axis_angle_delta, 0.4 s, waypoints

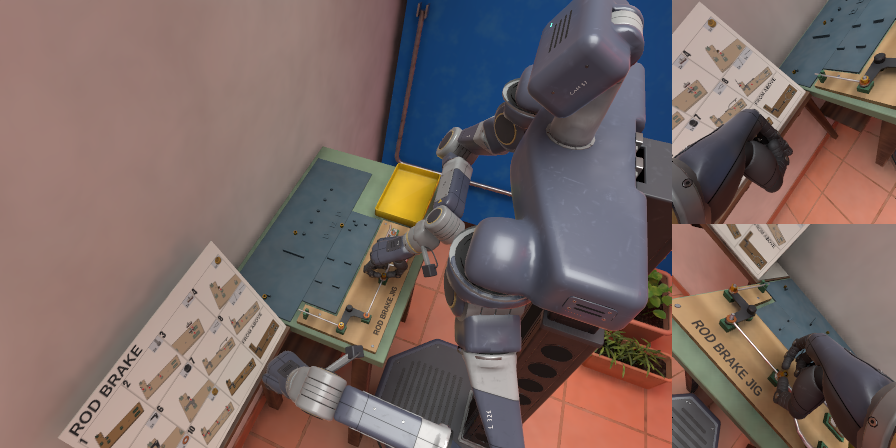R 288 -12 27, 4 0 -100, 96 29 3, 4, tips 17 33 106, 20 60 108, 7 45 66, -10 41 58, -22 41 53. L 362 338 66, -1 0 -100, -90 43 1, 0, tips 21 -44 80, 18 -47 124, 6 -44 74, -10 -40 66, -22 -39 60. Base. Camera 138 635 1005, 26 -59 -76, -92 -39 0

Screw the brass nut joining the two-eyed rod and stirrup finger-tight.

right position: 0.0 0.0 0.0; gripper: 0.0; thumb: -0.7 0.5 -0.1; index: 0.6 -0.6 -0.1; middle: 0.0 0.0 0.3; ring: 0.0 0.0 0.2; little: 0.1 0.0 0.2
left position: 0.0 0.0 0.0; thumb: 0.0 0.0 0.0; index: 0.0 -0.1 0.0; middle: 0.0 0.0 0.0; ring: 0.0 0.0 0.0; little: 0.0 0.0 0.0
